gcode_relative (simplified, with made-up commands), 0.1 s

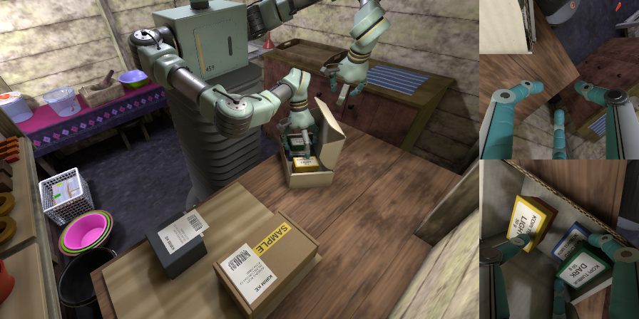R 430 117 882, 28 -2 -96, -78 58 -24, 103, tips 0 -60 147, 51 30 147, -51 30 146. L 439 286 1035, -22 22 -95, -97 6 24, 57, tips 0 37 147, 31 -18 146, -32 -18 146. Base. Camera 809 -439 1435, -60 42 -68, 62 78 -6

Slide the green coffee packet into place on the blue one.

T1 G91 G1 X0.0 Y0.0 Z0.0 A0.0 B0.0 C0.0 S102.1
T1 M100 (middle) 1.7 -1.0 0.0
T2 G91 G1 X0.0 Y0.0 Z0.0 A0.0 B0.0 C0.0 S57.4
